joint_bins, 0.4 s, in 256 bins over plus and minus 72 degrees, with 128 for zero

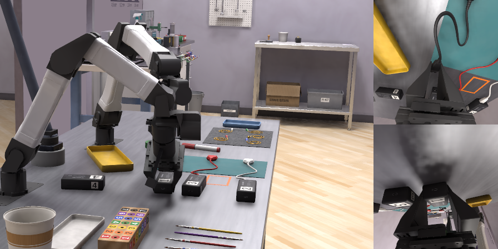R joints 14 26 98 54 57 -87, 413 -158 14, -11 53 -84, -98 -20 0, 48. L joints 41 24 88 67 85 -40, 333 85 62, -5 -7 -100, 98 16 -6, 19. Camera 860 -1656 484, -25 95 -19, 97 26 3

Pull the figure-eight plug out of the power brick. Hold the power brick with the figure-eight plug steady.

128 128 127 130 130 128 254 113 98 160 103 102 100 31
